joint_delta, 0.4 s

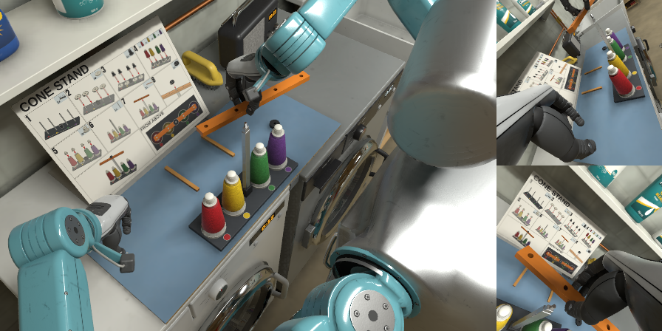R joints 129 14 -95 111 85 -94 108, 432 -17 294, 0 -1 -100, 97 -23 0, 17, tips 15 32 124, 21 64 125, 4 64 125. L joints 118 79 -103 111 111 -61 -26, 443 312 214, 0 0 -100, -57 82 0, 15, tips 15 -26 125, 15 -68 125, 6 -43 74. Torso joints 310. Base. Camera 64 435 859, 38 -47 -79, -78 -62 0

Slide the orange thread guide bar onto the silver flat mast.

R489466534492483543423485t502517494i499488496m500494498 L500500500500500500500501t500500500i500501500m500500500 B500500500
